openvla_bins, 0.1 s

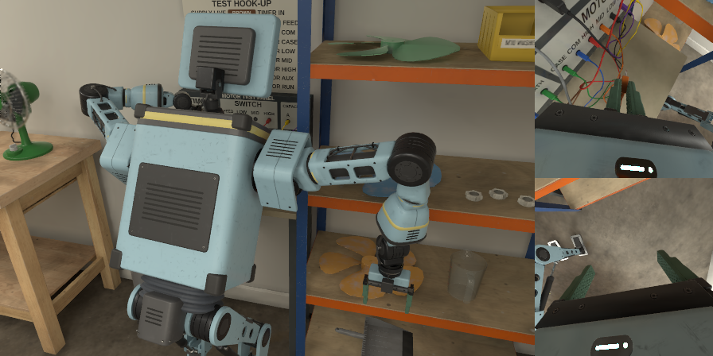R 353 375 1257, 3 90 43, 93 13 -35, 110. L -182 -162 1684, 68 62 39, 11 43 -90, 11. Base. Camera 1611, -3 -90 -44

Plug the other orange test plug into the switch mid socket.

128 128 128 128 128 128 255 135 125 128 127 113 120 0 128 128 128
